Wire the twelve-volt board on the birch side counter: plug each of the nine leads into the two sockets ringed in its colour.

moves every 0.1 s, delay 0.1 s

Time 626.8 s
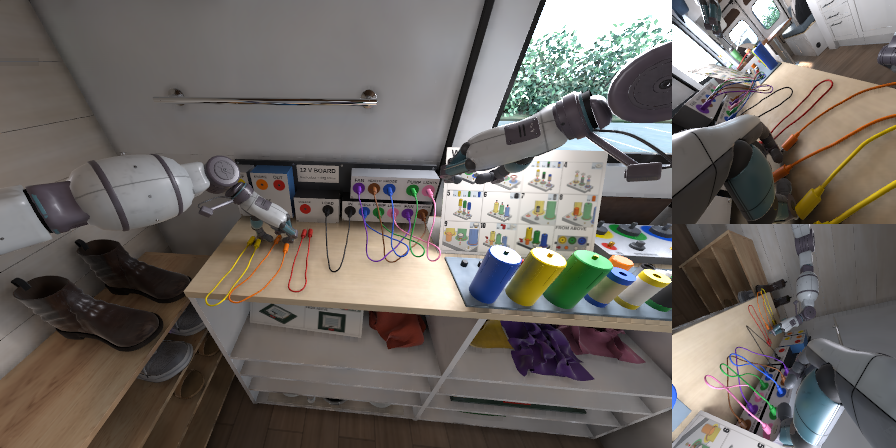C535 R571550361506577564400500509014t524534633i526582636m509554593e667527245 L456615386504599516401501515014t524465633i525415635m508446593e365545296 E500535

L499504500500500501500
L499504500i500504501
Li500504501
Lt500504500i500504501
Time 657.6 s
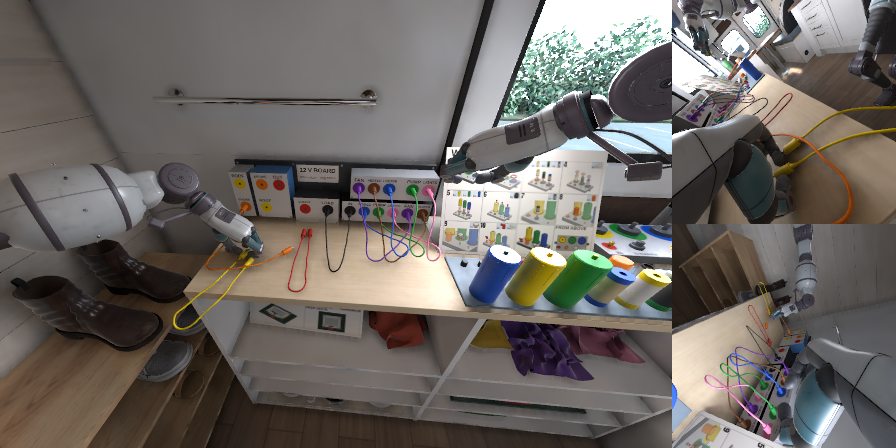C535 R571550361506577564400500509014t524534633i526582636m509554593e667527245 L436615371504599516402501521006t524460633i526423634m509446593e350545279 E500535

Lt500497500i500504501
Lt500497500i500504501
Lt500497500i500504501
Lt500500499i500500501
Lt500498498i500502499m500500498
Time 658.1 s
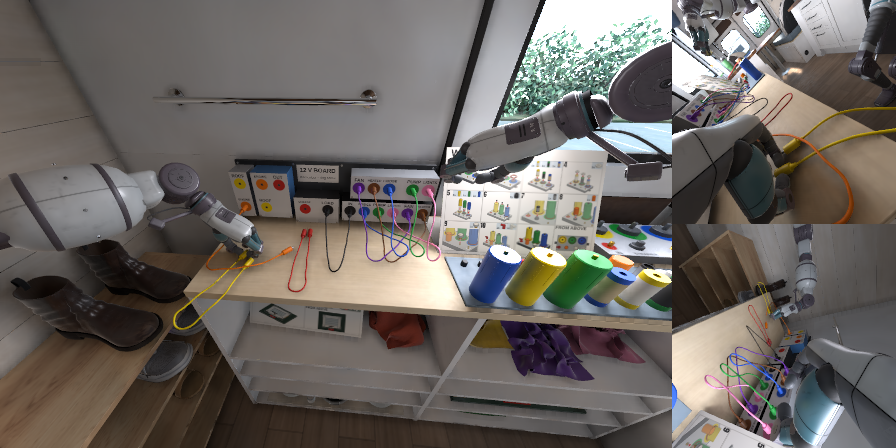C535 R571550361506577564400500509014t524534633i526582636m509554593e667527245 L436615371504599516402501521002t524458634i527426635m509446593e350545279 E500535

Lt501496497i501503498m500501496
hold
Lt501496499i501504499m500500496
Lt500496499m500500496
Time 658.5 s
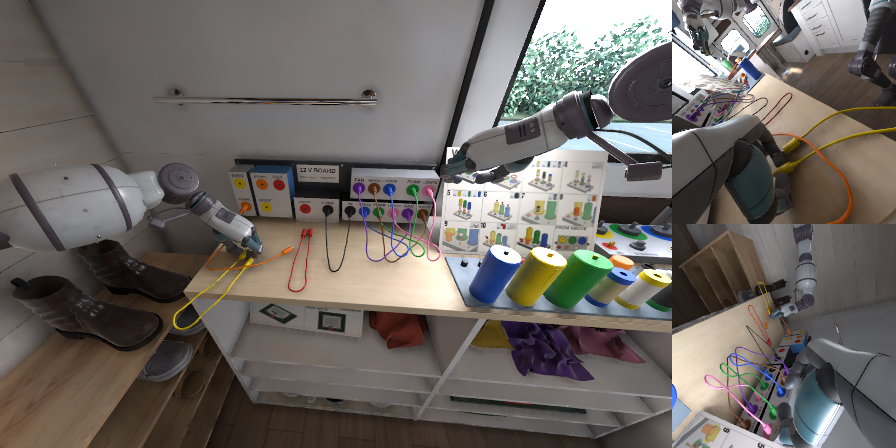C535 R571550361506577564400500509014t524534633i526582636m509554593e667527245 L436615371504599516402501521000t525457632i527427634m509447589e350545279 E500535

Lm500500496
Lm500500496
Lm500500496
Lt500498500i500502500m500500499
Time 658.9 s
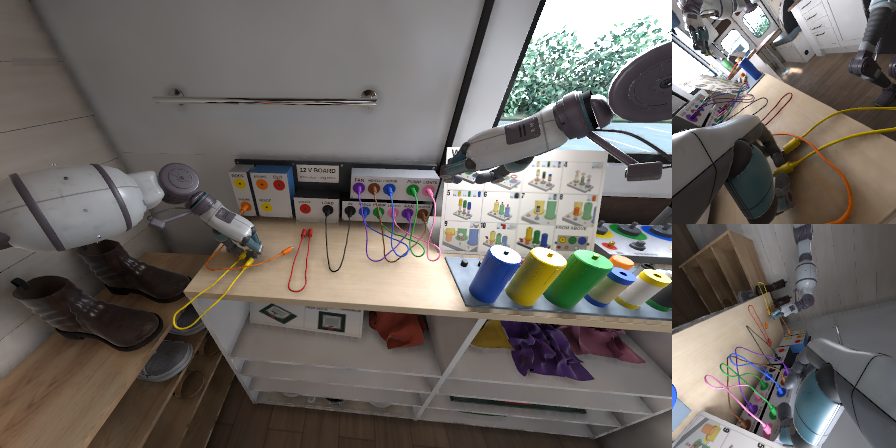C535 R571550361506577564400500509014t524534633i526582636m509554593e667527245 L436615371504599516402501521000t524457632i527427634m509447584e350545279 E500535

Lt500499500i500501500m500500502
Lt500501500i500499500
hold
Lt500501499i500498500
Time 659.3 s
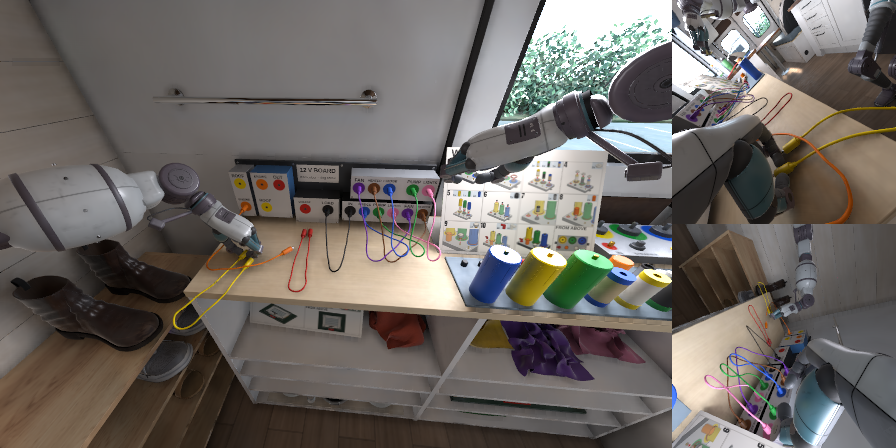C535 R571550361506577564400500509014t524534633i526582636m509554593e667527245 L436615371504599516402501521001t524458633i527426634m509447585e350545279 E500535

Lt500502500
Lt500505500i499494501
Lt500508502i498491502m500500504
Lt500509501i498490502m500500506
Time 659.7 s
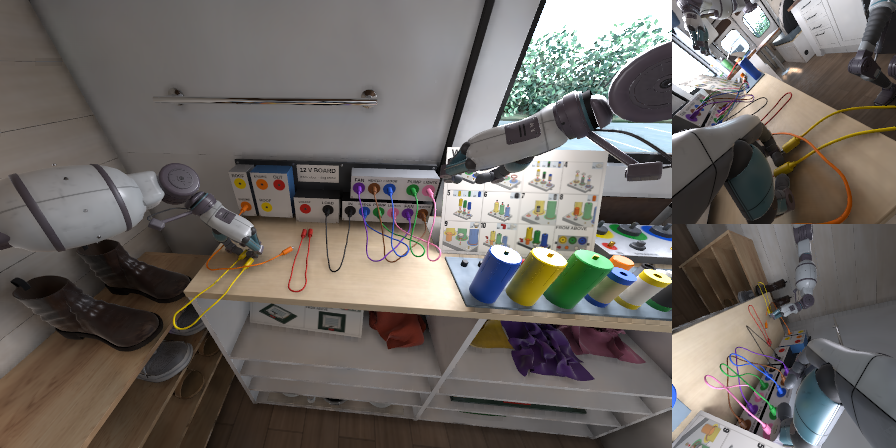C535 R571550361506577564400500509014t524534633i526582636m509554593e667527245 L436616371504599516402501521004t524460632i527425633m509447585e350545279 E500535

Lt500507501i498491503m500499506
L500500500t500505501i498493503m500499504
L500493500t500501500i499498502
L500487500t501492498i501506499m500500499
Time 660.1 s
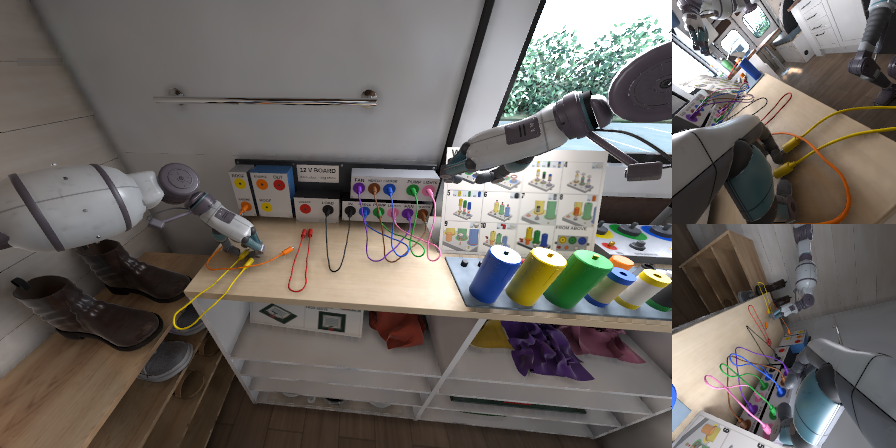C535 R571550361506577564400500509014t524534633i526582636m509554593e667527245 L436615371504599516402501521018t524469633i525416635m509446592e350545279 E500535

L501482500t502484495i503515494m500500496
L501483500t502480492i503518491
L500487500t499504502i499495502m500500503e500492500
L499493500m500500503
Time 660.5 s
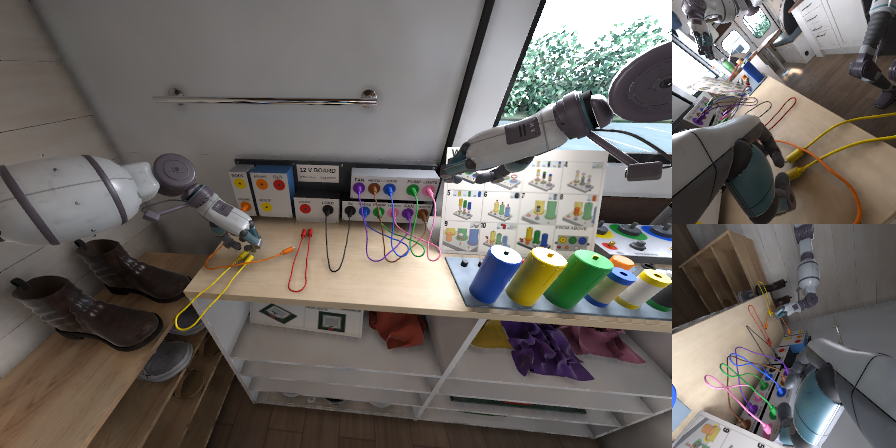C535 R571550361506577564400500509014t524534633i526582636m509554593e667527245 L436609371504599516402500521000t526452627i528431629m509446589e350542278 E500535

L500497500
Lm500500501
hold
hold
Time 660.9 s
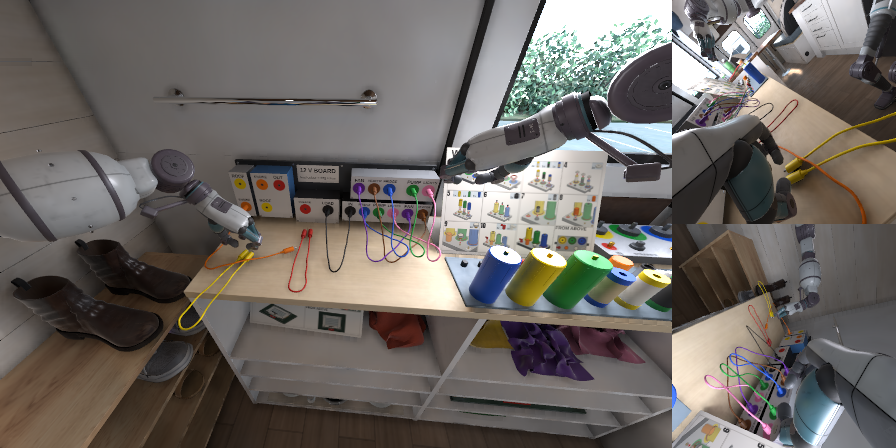C535 R571550361506577564400500509014t524534633i526582636m509554593e667527245 L436608371504599516402501521013t524465633i526418635m509446593e350542278 E500535

L500503506501499500500
L500506512503498499500
L500509517505497499500
L499511518506497499500
L499512514503498500500
